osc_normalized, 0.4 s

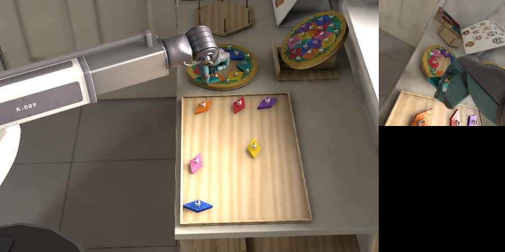R 576 471 45, 1 -1 -100, 6 100 -1, 0, tips 18 35 104, 19 58 104, 7 33 77, -8 29 70, -17 31 62. Camera 874 -870 1154, -19 70 -68, 97 22 -4

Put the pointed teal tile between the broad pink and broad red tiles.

[-0.071, 0.505, -0.029, 0.000, 0.011, 0.021, 1.00, 0.000, 0.000, 0.000, 0.000, 0.000, 0.000, 0.000, 0.000, 0.000, 0.000, 0.000, 0.000, 0.000, 0.000, 0.000]
